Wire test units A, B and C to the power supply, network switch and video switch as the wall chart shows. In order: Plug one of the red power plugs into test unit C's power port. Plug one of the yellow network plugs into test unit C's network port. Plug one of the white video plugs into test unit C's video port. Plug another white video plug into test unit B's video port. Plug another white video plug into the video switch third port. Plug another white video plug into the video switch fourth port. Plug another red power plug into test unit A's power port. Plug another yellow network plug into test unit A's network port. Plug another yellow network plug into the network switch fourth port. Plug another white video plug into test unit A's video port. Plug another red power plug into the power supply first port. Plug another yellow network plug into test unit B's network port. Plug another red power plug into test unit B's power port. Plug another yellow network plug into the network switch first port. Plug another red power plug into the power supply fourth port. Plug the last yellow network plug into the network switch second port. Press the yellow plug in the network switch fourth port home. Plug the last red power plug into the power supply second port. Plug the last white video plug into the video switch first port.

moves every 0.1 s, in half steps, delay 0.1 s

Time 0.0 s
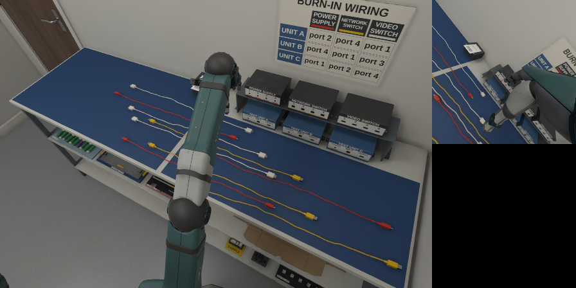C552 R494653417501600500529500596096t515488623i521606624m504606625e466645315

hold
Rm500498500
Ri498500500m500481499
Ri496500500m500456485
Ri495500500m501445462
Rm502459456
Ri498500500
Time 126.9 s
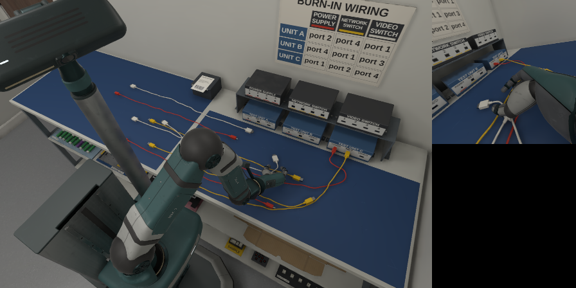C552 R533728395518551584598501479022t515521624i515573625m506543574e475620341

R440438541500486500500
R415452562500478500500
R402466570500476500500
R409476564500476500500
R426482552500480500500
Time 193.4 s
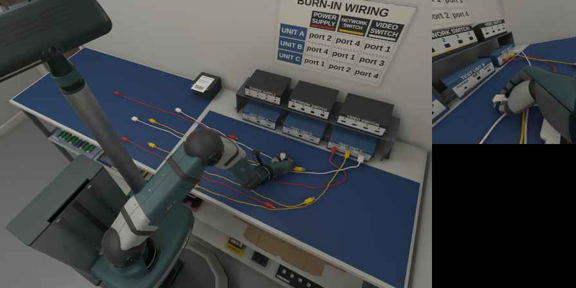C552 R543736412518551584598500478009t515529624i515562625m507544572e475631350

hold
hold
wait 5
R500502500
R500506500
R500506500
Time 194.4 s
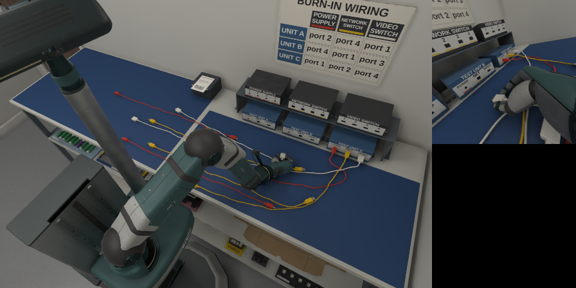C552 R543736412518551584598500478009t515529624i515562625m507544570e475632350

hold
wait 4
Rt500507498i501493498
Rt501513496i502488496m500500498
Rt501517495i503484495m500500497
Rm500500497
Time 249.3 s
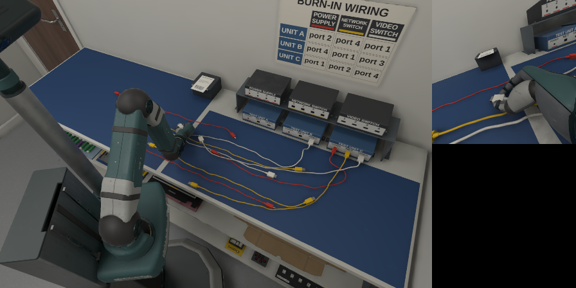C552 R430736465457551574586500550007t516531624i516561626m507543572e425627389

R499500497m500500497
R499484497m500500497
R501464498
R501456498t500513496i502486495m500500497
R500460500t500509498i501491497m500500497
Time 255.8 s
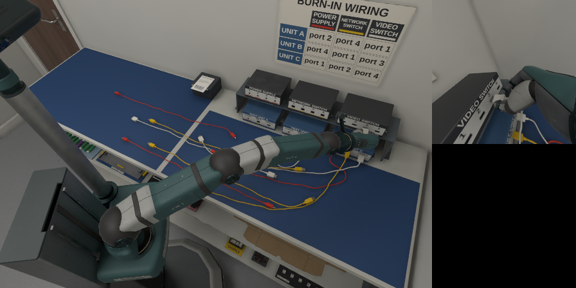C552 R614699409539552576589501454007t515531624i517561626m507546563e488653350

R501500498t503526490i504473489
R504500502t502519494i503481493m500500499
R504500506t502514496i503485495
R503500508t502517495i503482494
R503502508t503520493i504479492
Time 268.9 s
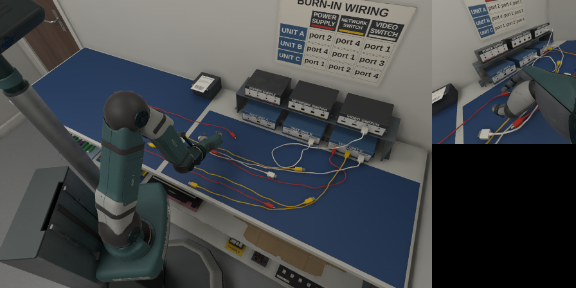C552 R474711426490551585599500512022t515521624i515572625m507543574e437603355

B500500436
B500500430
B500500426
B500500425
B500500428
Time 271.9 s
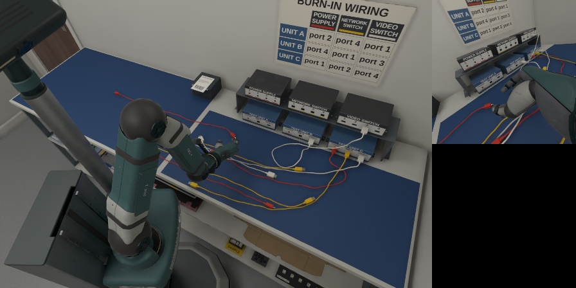C552 R484711420491551585599500510022t515521624i515572625m507543574e445603350

B500500535
R503500499 B500500522
hold
hold
hold
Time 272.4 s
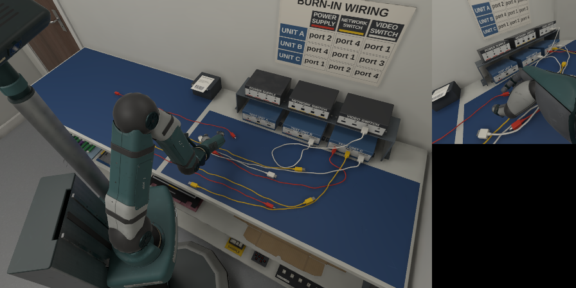C552 R471711428482551584598500521022t515521624i515572625m507543574e441603354

hold
hold
R474500508500494500500
R443500518500486500500
R418500526498480499500
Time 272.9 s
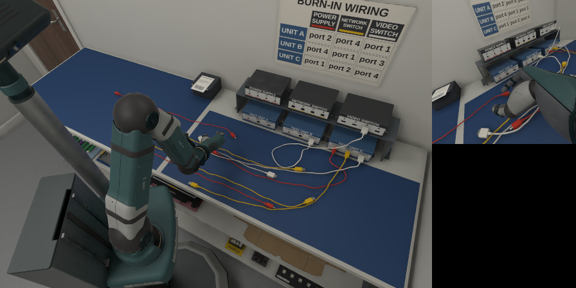C552 R468711430479551583597500524022t515521624i515572625m507543574e439603355

R400498531498474499500
R389498531498472499500
R383500530498470499500
R379500524498470499500
R378500517497470501500
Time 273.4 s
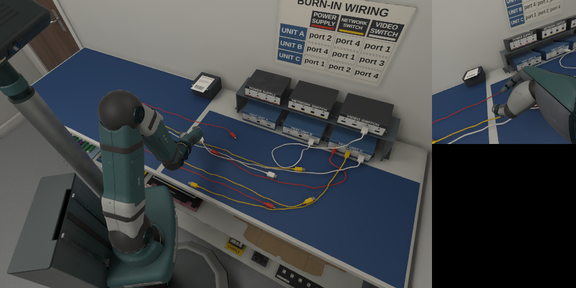C552 R443711436462553576589499545022t515521624i515572625m507543574e431602357

R380500512499472502500
R387498508500474500500
R407500506498478499500
R430500503500484500500
R460500501500490500500
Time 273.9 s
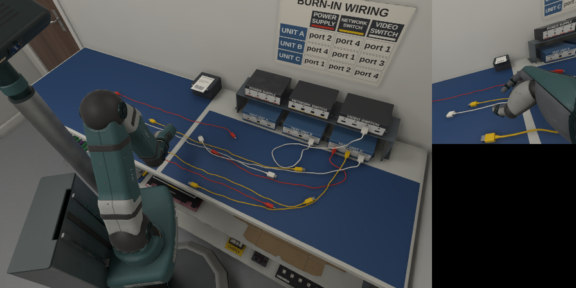C552 R413711439446554564576500565022t515521624i515572625m507543574e421602358

hold
hold
hold
hold
B500500494
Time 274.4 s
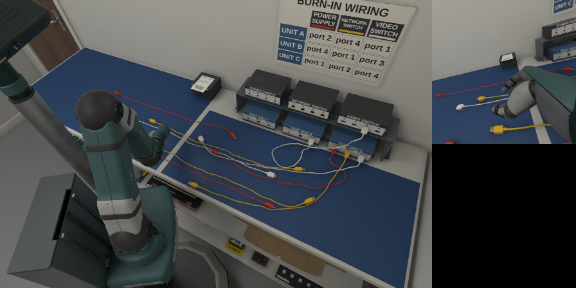C552 R408711439443554562573500568022t515521624i515572625m507543574e419602359

B500500482
B500500467
R503500499 B500500455
B500500445
B500500437
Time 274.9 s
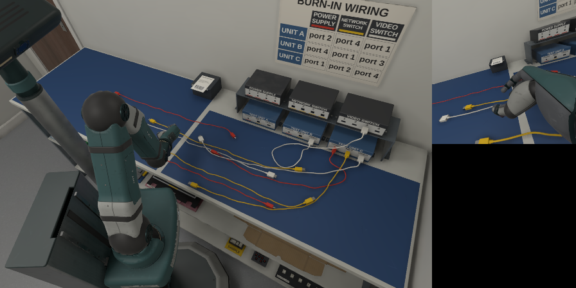C552 R422711438450554568580500559022t515521624i515572625m507543574e423602357

R501500498 B500500430
B500500427
R503498499 B500500426
B500500428
B500500432
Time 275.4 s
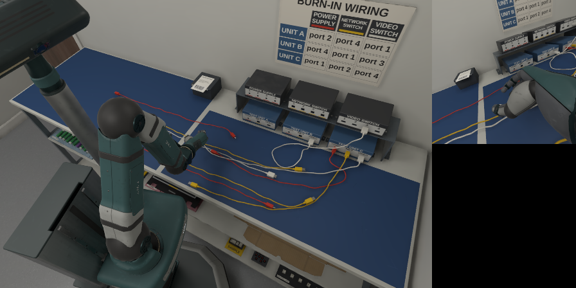C552 R455711429470554579594500535022t515521624i515572625m507543574e433602351

B500500439
B500500447
R498500499 B500500458
B500500470
B500500484
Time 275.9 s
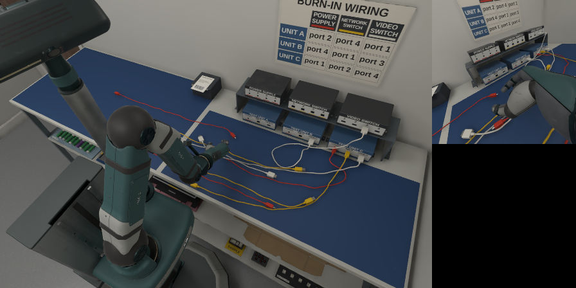C552 R477711416487554583599500516022t515521624i515572625m507543574e441602343

R499500502
hold
hold
hold
R482520516500494500500
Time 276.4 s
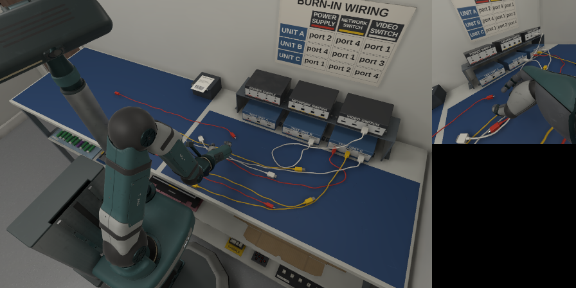C552 R479711415488554583599500514022t515521624i515572625m507543574e441602343

R461544533500488500500
R447564549500484500500
R438572553500482500500
R444562547500484500500
R456546535500488500500
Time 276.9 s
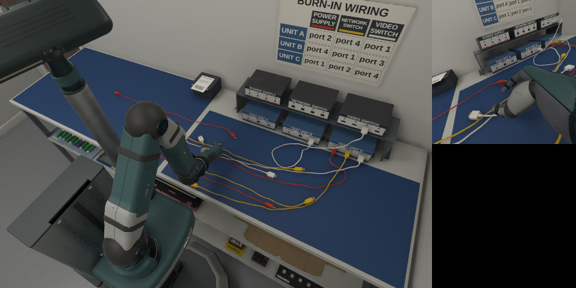C552 R466726426478555581596500527022t515521624i515572625m507543574e443612357

R476524518
R491506505
hold
R498500499500500500500
R498500505
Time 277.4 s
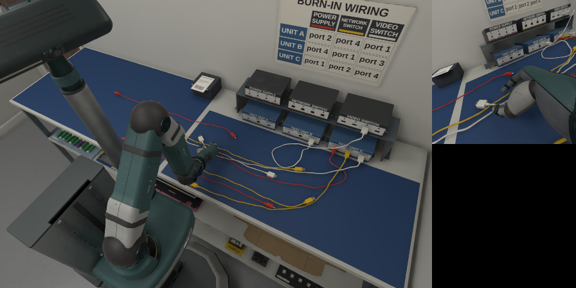C552 R462730429474554580595500531022t515521624i515572625m507543574e443617364

R490504526500496500500
R478508549498492499500
R474514556498490499500
R478518549498492499500
R485522533500494500500
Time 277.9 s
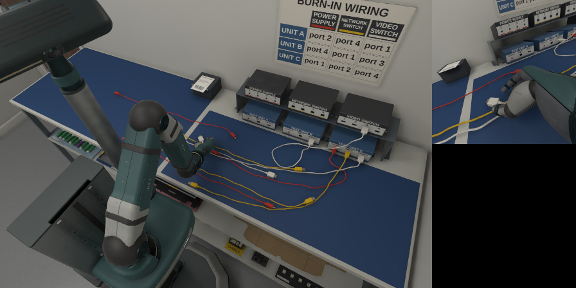C552 R457733439469555578593500537022t515521624i515572625m507543574e441620367

R492522518
R497514507
hold
hold
Rt500504500i500495500
hold
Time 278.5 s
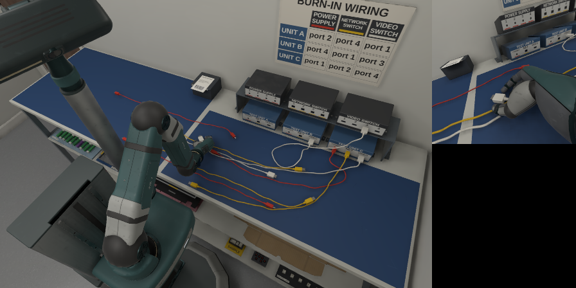C552 R455736442468555577592500539020t515523624i515572625m507543574e440624371

Ri500495500
Rt500503500i500494500
Rt500503500
Ri500494500
Rt499499500i500493499
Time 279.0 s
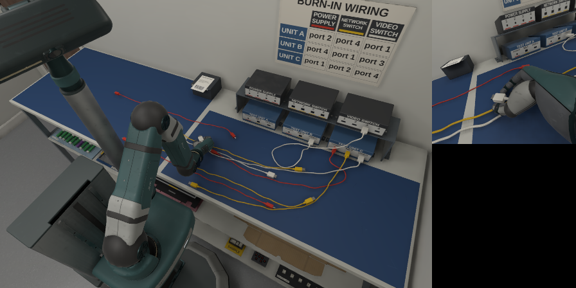C552 R455736442468555577592500539015t515524624i515565626m507543574e440624371

Rt500499500i501493499
Rt500503500
Rt500510498i501491497m500500497
Rt501517496i502486495
Rt501518495i502485494m500500497
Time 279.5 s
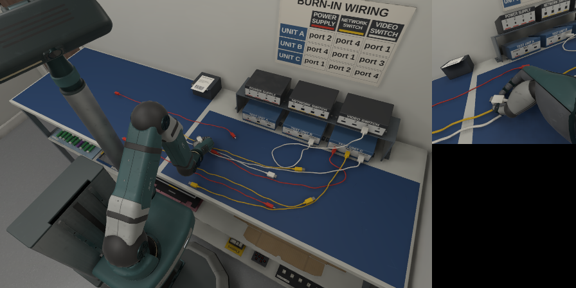C552 R455736442468555577592500539011t515525624i516559625m507543574e440624371

Rt501517496i502487495m500500497
Rt501517496m500500497
R506500501m500500497
R506486501t501518496i502487495m500500497
R504468500
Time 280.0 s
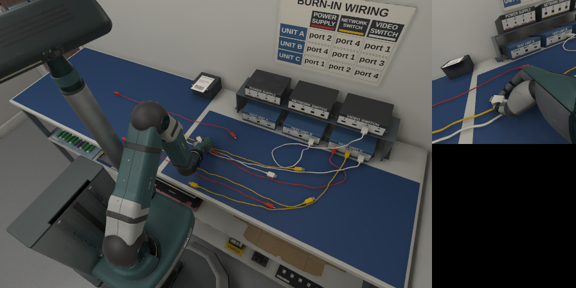C552 R455736443468555577592500539009t516526624i516557624m507543569e440624371

R503462499t501515496i502488496m500500497
R501464498t500509498i501493498m500500497
R501478498t501507498i501494498m500500497
Rm500501498
Rm500501498
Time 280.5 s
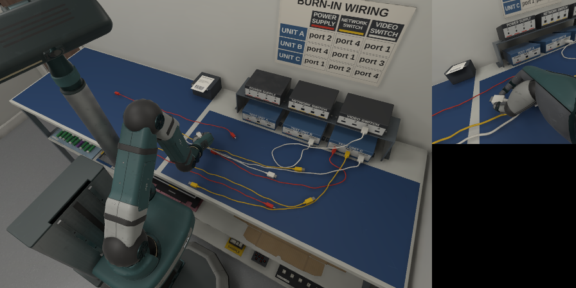C552 R456728443468555577592500538009t515527624i516558625m507544565e438617366

hold
R500494500
R502470501
R512444499500502500500
R545430494500510500500
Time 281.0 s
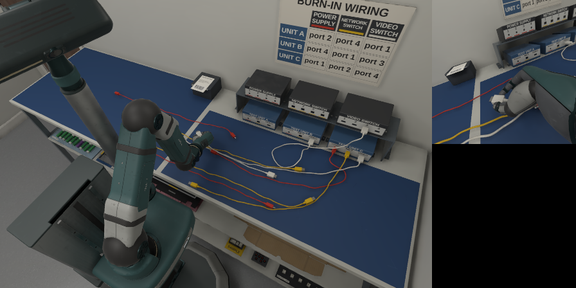C552 R456725443468555577592500538010t515527624i516558625m507545563e438615364

R578432487502516501500
R599440486502520501500
R608448485502522501500t500508499i501493498
R610450484503522499500
R613450483503522499500t500510498i501491497
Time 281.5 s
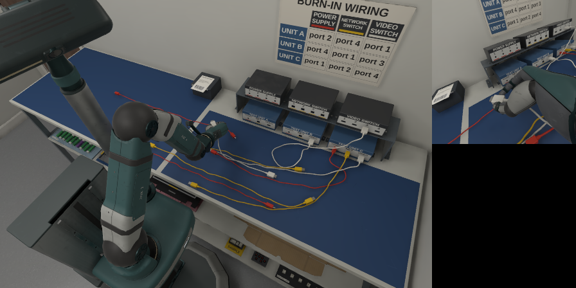C552 R477708440479554582597500524010t515527624i516558625m507545563e440606350

R610450484504520500500t501512497i502489496
R604452484504520500500t501513496i502487495
R588462485502516501500t501515496i502486495
R565472488500510500500t501516495i503484494
R536486492501506498500t501513496i502487495
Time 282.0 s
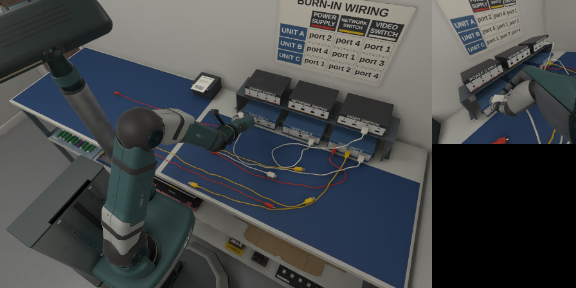C552 R505695437494551586600500507009t515528624i516558625m507545563e445604343

R513496495t500508498i501492497
Rt501506499i501494498
hold
hold
hold
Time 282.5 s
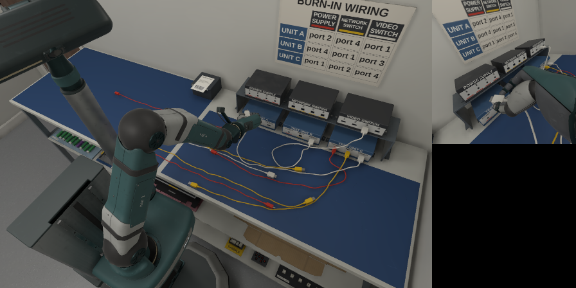C552 R509693436496551586600500504010t515527624i516558625m507545563e446603343

R497500501 B503500498
B510500494
B516500491
R503500497 B513500493
B505500502
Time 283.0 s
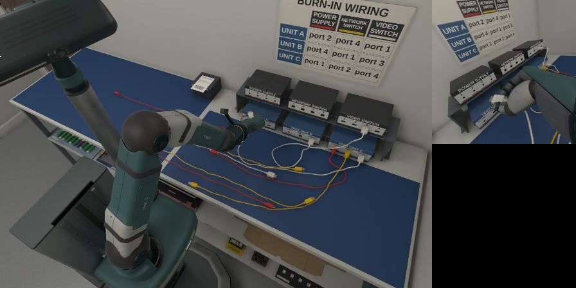C552 R514694433498551586600500503010t515527624i516558625m507545563e450604340

B499500518
B499500537
R500500500 B500500552
R500500500 B500500560
B500500563
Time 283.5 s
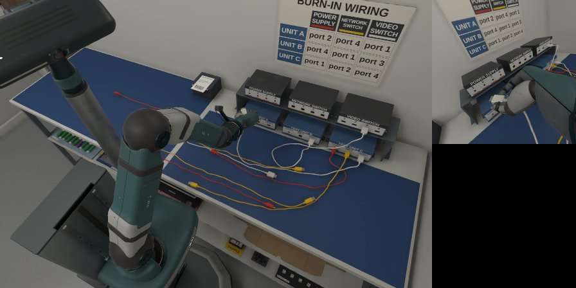C552 R501694444487551585599500515010t515527624i516558625m507545563e446603345

R497500501 B500500559
R500500500500500500500 B500500549
B500500533
R501500498 B500500516
R503500497
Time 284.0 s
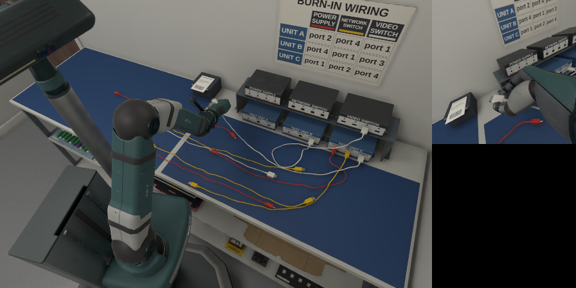C552 R475694458472551581595500532010t515527624i516558625m507545563e441604351

hold
hold
hold
R531500485500506500500
R567500469500514500500
